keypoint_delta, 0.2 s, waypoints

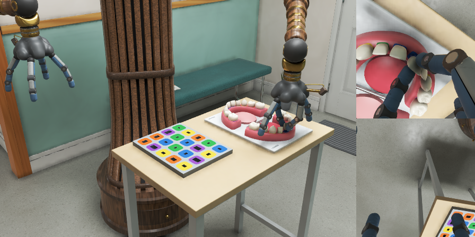R -504 457 1247, 0 100 0, 99 0 13, 195, tips 0 -110 179, 109 0 179, 0 109 179, -109 0 179. L 389 618 1221, 0 100 0, 47 0 -88, 8, tips 0 14 178, 116 0 177, 0 -14 178, -117 0 177. Base. Camera 689, -1 43 90, 100 2 0

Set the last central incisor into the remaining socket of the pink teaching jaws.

R500500500 L500513501497500507505500493t500490495i500500500m500514492r500500500 B500500500
